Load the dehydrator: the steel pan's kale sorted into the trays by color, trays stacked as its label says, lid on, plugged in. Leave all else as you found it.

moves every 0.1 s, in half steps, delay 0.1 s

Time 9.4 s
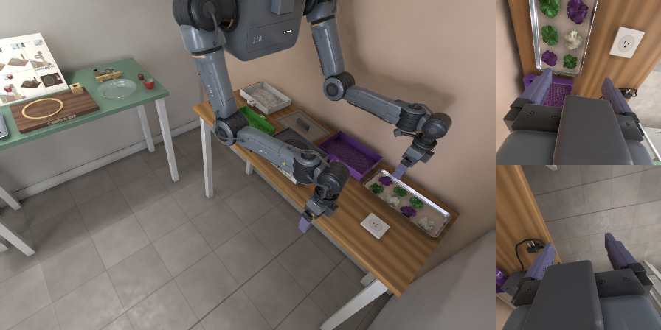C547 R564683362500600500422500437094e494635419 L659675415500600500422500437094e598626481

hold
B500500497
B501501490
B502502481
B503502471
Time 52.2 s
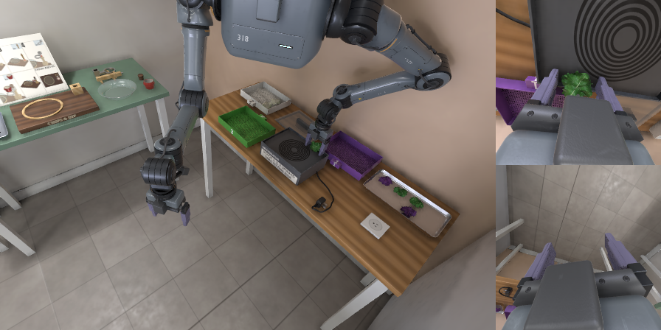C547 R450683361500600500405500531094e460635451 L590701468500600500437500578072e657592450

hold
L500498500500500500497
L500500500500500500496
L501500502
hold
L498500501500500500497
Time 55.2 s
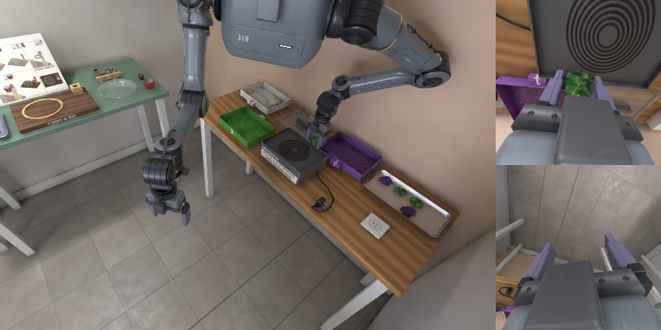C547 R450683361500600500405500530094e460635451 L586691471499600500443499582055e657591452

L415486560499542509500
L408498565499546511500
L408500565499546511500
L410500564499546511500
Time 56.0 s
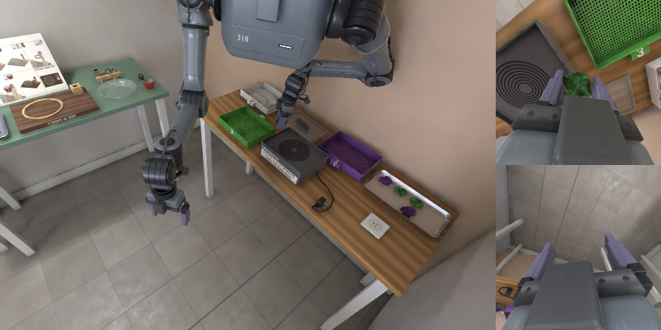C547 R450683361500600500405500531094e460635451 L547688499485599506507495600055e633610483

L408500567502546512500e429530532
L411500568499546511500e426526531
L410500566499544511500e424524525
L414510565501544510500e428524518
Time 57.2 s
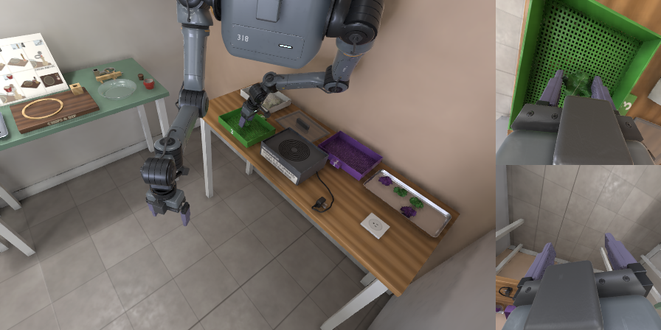C547 R450683361500600500405500531094e460635451 L511714526478596519566500575055e598624492

hold
hold
hold
hold
hold
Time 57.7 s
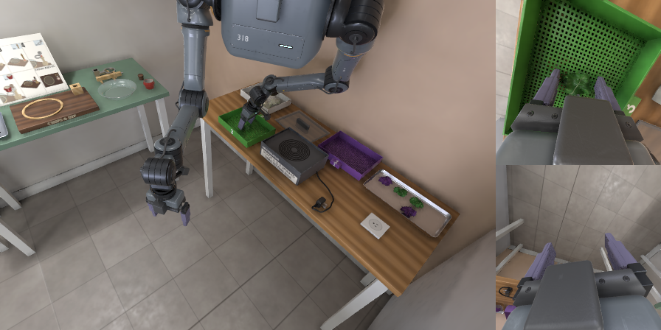C547 R450683361500600500405500531094e460635451 L511715526478595520566500575067e598625491

L500480500
L500456500
L500428500
L505410496
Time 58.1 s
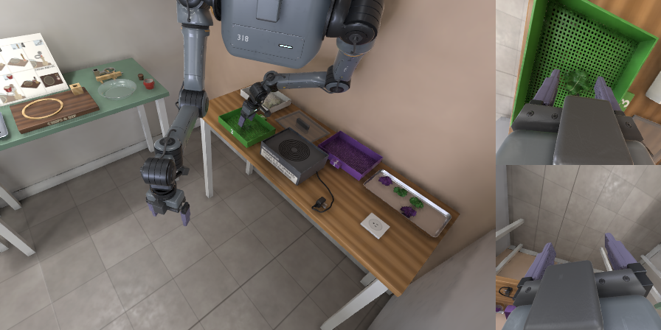C547 R450683361500600500405500531094e460635451 L511709526478595520566500575067e599624492

L520408489497502499500e520492502
L539418478497506499500
L570446462497514497500
L593474444493518498500
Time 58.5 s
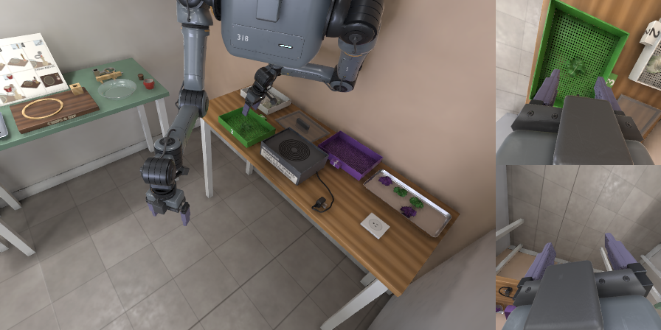C547 R450683361500600500405500531094e460635451 L519689521479596520570500572067e608623489

L607492437493520498500
L611500435493520498500
L611502433493520498500
L611502433495520497500
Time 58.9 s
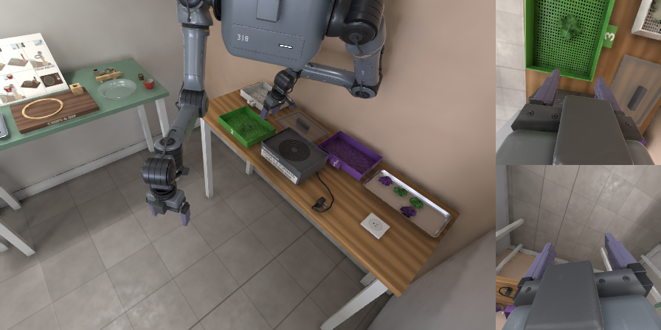C547 R450683361500600500405500531094e460635451 L543688507483597518580503560067e628619474

L611502433495520497500
L611500433493520498500
L611500435493520498500
L611502435495520497500
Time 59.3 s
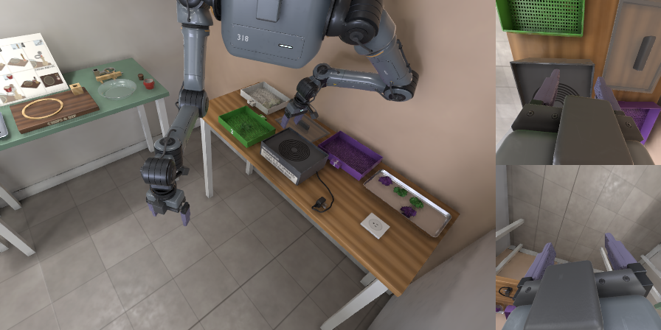C547 R450683361500600500405500531094e460635451 L565688494487598516587504549067e644610459

L611502435496520499500
L609500434496520499500
L611500435495520497500
L609500436495520497500
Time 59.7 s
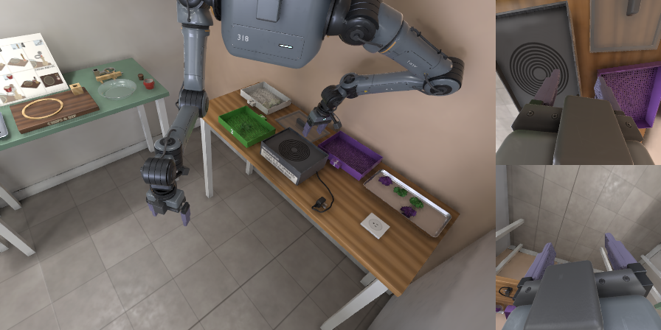C547 R450683361500600500405500531094e460635451 L592688478491599514595504532067e660584433

L611500435494520500500
L611500435494520500500
L611500435495520497500
L609500434495520497500
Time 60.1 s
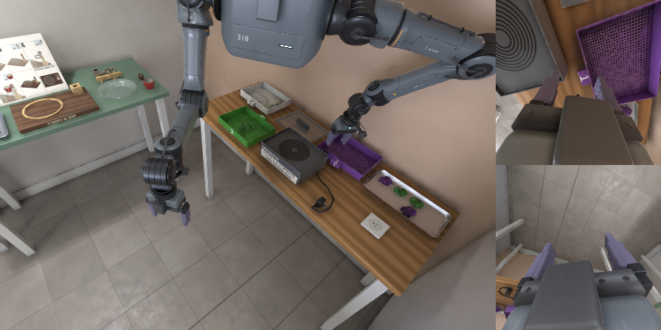C547 R450683361500600500405500531094e460635451 L614688465493599511598505519067e662567423

L609502434495520497500
L611502435495520497500
L609500434493520498500
L609500434493520498500
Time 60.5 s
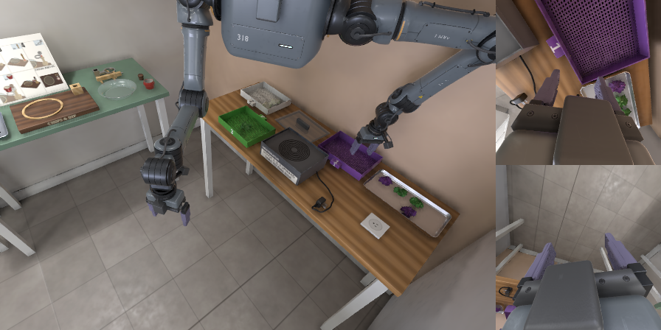C547 R450683361500600500405500531094e460635451 L638688450496600508600503504067e660552417

L609500434495520497500
L609500434495520497500
L609500434495520497500
L606504437496520499500
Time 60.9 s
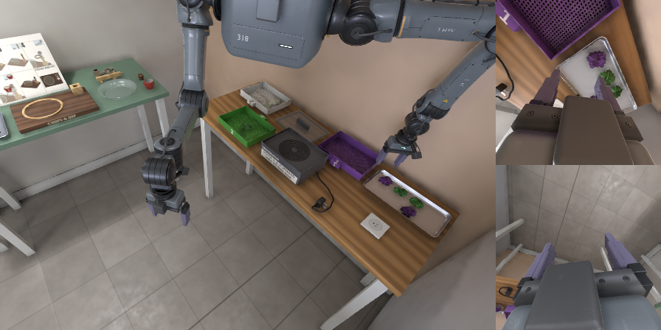C547 R450683361500600500405500531094e460635451 L662688436499600504599502488067e659545414

L595520443496518499500
L580538454495514497500
L551562470496508499500
L527574485497504499500
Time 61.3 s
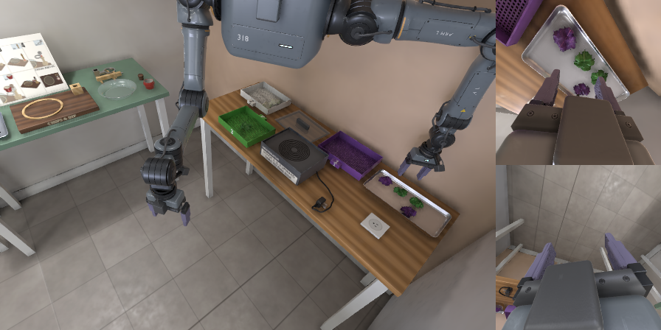C547 R450683361500600500405500531094e460635451 L682694424500600501597501476067e660550415

L509562495
L501540497
L500520500
hold
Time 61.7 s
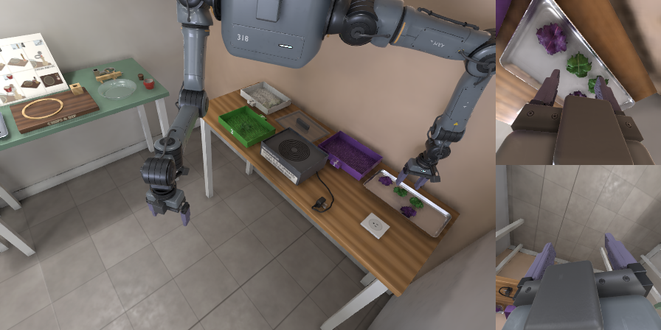C547 R450683361500600500405500531094e460635451 L684706423500600500597500475067e661563419

hold
hold
L500514500
L500530500
L499544503500502500500
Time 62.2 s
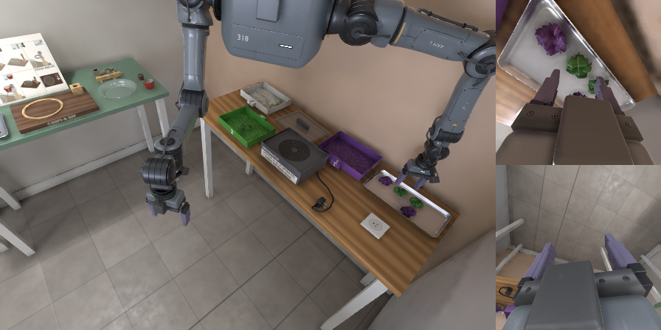C547 R450683361500600500405500531094e460635451 L684707423500600500597500475067e661565420

L501550502
L501544502
L501530502
hold
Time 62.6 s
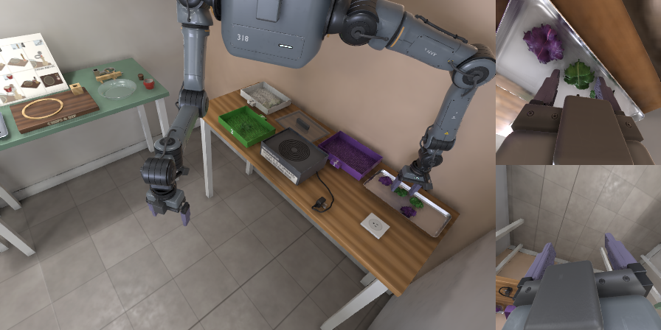C547 R450683361500600500405500531094e460635451 L684717423500600500597500474067e660575423

L500502500
L500502500
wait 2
L500500500
L500498500500500500497
L500498500500500500496
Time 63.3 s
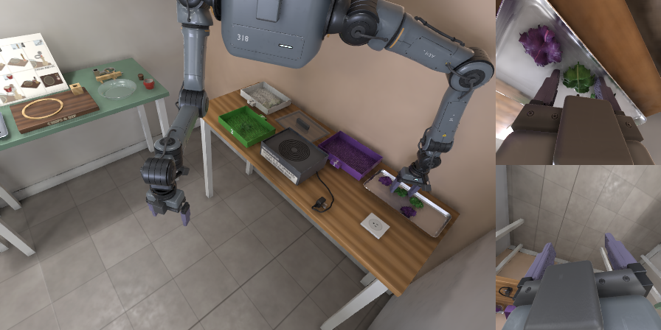C547 R450683361500600500405500531094e460635451 L684719423500600500597500474067e660576423

hold
hold
L500500500500500500497
hold
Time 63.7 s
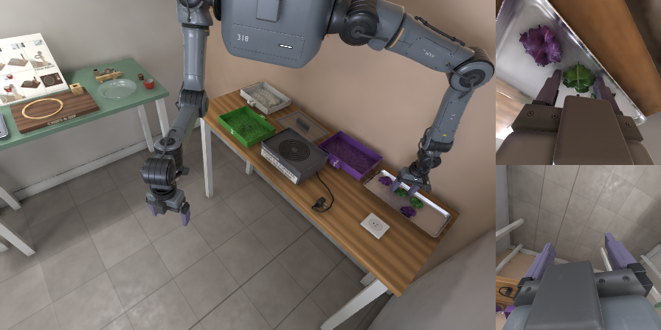C547 R450683361500600500405500531094e460635451 L684719423500600500597500474060e660576423

L500500500500500500497
hold
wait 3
L500500500500500500497
L500500500500500500496
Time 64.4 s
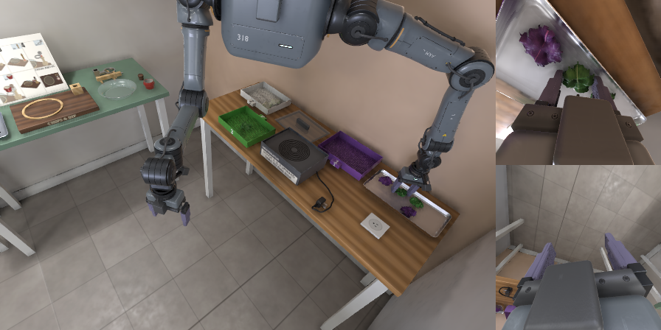C547 R450683361500600500405500531094e460635451 L684719423500600500597500474056e660576423

hold
hold
hold
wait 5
L500480500
